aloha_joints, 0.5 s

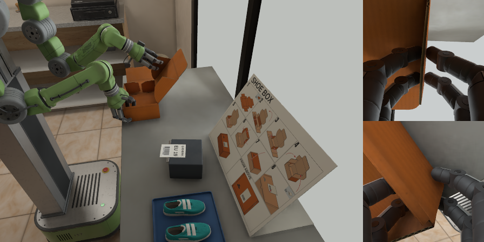R joints -18 -46 56 95 150 106 -68, 384 -83 25, 26 15 -95, -57 -77 -28, 19, tips 18 -19 144, 18 16 143, -18 13 144, -18 -11 143. L joints -19 -11 15 122 137 91 80, 547 109 163, 79 2 -61, -2 100 0, 0, tips 18 9 145, 18 -7 146, -18 -9 147, -18 8 147. Torso joints 713. Base. Camera 483 -938 658, 12 77 -63, 98 -18 -2
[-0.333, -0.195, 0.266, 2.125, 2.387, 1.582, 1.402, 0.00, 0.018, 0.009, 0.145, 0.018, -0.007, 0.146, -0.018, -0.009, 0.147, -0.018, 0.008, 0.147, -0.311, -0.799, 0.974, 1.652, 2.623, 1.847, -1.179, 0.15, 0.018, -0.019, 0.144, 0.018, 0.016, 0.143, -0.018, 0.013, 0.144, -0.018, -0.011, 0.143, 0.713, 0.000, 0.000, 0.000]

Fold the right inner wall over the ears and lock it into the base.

[-0.377, -0.264, 0.313, 2.216, 2.313, 1.678, 1.372, 0.28, 0.018, 0.026, 0.146, 0.018, -0.025, 0.147, -0.018, -0.025, 0.146, -0.018, 0.025, 0.146, -0.306, -0.805, 0.968, 1.664, 2.639, 1.830, -1.185, 0.01, 0.018, -0.002, 0.136, 0.018, -0.011, 0.128, -0.018, -0.007, 0.134, -0.018, 0.016, 0.126, 0.713, 0.000, 0.000, 0.000]
